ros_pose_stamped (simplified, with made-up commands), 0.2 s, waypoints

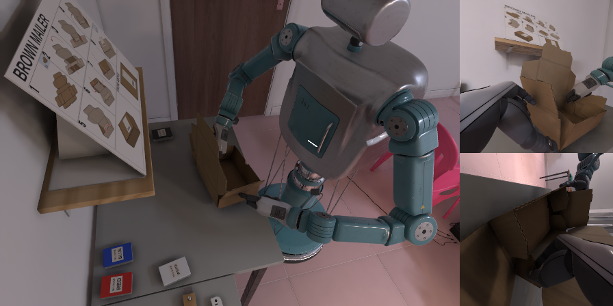R 476 -131 54, 64 -18 -75, 19 98 -8, 0, tips 17 40 124, 17 52 125, 7 45 63. L 418 115 96, -5 -80 -60, -89 31 -34, 53, tips 15 0 125, 14 -94 126, 6 -43 74. Base. Camera 776 473 822, -38 -56 -73, -87 48 9
right_pose: {position: {x: 0.4764, y: -0.1314, z: 0.0541}, orientation: {x: 0.077, y: 0.931, z: -0.069, w: 0.349}}
right_gripper: {position: 0.0000}
right_thumb: {thumb_x: 0.0174, thumb_y: 0.0399, thumb_z: 0.1239}
right_index: {index_x: 0.0166, index_y: 0.0518, index_z: 0.1250}
right_middle: {middle_x: 0.0065, middle_y: 0.0448, middle_z: 0.0627}
left_pose: {position: {x: 0.4179, y: 0.1147, z: 0.0964}, orientation: {x: 0.458, y: -0.768, z: 0.370, w: 0.254}}
left_gripper: {position: 0.0534}
left_thumb: {thumb_x: 0.0151, thumb_y: -0.0003, thumb_z: 0.1246}
left_index: {index_x: 0.0141, index_y: -0.0941, index_z: 0.1255}
left_middle: {middle_x: 0.0064, middle_y: -0.0434, middle_z: 0.0742}
base: {forward: 0.0000, left: 0.0000, turn_left: 0.000}

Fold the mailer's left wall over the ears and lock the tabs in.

right_pose: {position: {x: 0.4748, y: -0.1299, z: 0.0481}, orientation: {x: 0.076, y: 0.931, z: -0.069, w: 0.351}}
right_thumb: {thumb_x: 0.0240, thumb_y: 0.0678, thumb_z: 0.1103}
right_index: {index_x: 0.0221, index_y: 0.0263, index_z: 0.1115}
right_middle: {middle_x: 0.0065, middle_y: 0.0448, middle_z: 0.0626}
left_pose: {position: {x: 0.4134, y: 0.0893, z: 0.0831}, orientation: {x: 0.421, y: -0.777, z: 0.383, w: 0.270}}
left_gripper: {position: 0.0530}
left_thumb: {thumb_x: 0.0152, thumb_y: -0.0012, thumb_z: 0.1246}
left_index: {index_x: 0.0153, index_y: -0.0938, index_z: 0.1256}
left_middle: {middle_x: 0.0064, middle_y: -0.0435, middle_z: 0.0736}
